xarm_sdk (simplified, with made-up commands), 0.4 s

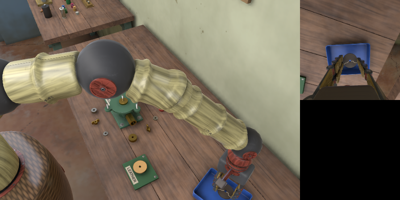R 530 -522 66, 0 -1 -100, 1 -100 1, 49. Camera 100 -603 902, 49 48 -72, 67 -74 -3
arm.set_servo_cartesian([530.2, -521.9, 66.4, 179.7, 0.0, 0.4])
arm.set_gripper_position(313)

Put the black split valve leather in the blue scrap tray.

arm.set_servo_cartesian([526.2, -520.5, 48.9, 180.0, 0.0, -3.1])
arm.set_gripper_position(287)
